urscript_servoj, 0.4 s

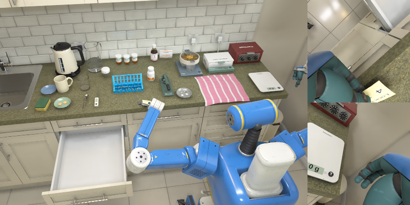R joints 116 107 -79 95 91 -93 34, 474 -489 448, 0 0 -100, 91 -40 0, 60, tips 15 9 125, 22 84 126, 4 84 125. L joints 108 121 -92 128 91 -62 -147, 505 420 330, 98 2 -21, 21 0 98, 0, tips 15 -37 126, 17 -51 125, 7 -44 68. Torso joints 354. Base. Camera -618 545 1364, 74 -10 -67, -13 -99 0
servoj([2.0257, 1.8667, -1.3826, 1.6543, 1.5822, -1.6298, 0.5986]) # right
rq_move(96) # right
set_thumb([0.015, 0.009, 0.125]) # right
set_index([0.022, 0.084, 0.126]) # right
set_middle([0.004, 0.084, 0.125]) # right
servoj([1.8816, 2.1195, -1.5998, 2.2387, 1.5839, -1.0755, -2.5619]) # left
rq_move(255) # left
set_thumb([0.015, -0.037, 0.126]) # left
set_index([0.017, -0.051, 0.125]) # left
set_middle([0.007, -0.044, 0.068]) # left
set_torso([0.354])
set_base([0.000, 0.000, 0.0000])

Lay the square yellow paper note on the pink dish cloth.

servoj([2.0251, 1.8666, -1.3831, 1.6532, 1.5826, -1.6288, 0.5980]) # right
rq_move(94) # right
set_index([0.021, 0.084, 0.126]) # right
set_middle([0.004, 0.085, 0.125]) # right
servoj([1.9440, 1.8680, -1.4525, 2.2062, 1.6778, -1.3110, -2.3590]) # left
set_thumb([0.016, -0.047, 0.124]) # left
set_index([0.018, -0.043, 0.123]) # left
